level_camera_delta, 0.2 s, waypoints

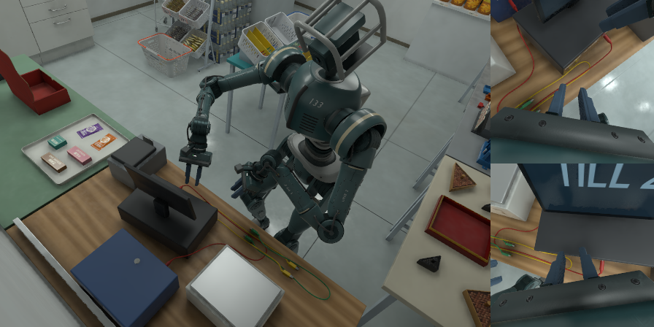R -107 916 730, -10 85 -52, -98 -1 18, 27. L 54 924 700, -53 85 -4, -8 -1 100, 24. Base. Camera 1080, 7 74 67, 99 -10 0

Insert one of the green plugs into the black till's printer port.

R500500500500500500500 L500500500500500500500 B494468545
